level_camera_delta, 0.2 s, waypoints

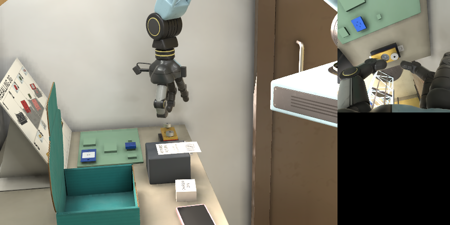R -22 551 1671, 0 100 1, 27 -1 96, 32, tips 0 -29 158, 30 124 157, 0 26 160, -30 125 157. Camera 642, -1 31 95, 100 3 0

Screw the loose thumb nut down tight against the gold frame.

R501500500499448499499t500500500i500501499m500500500r500500500
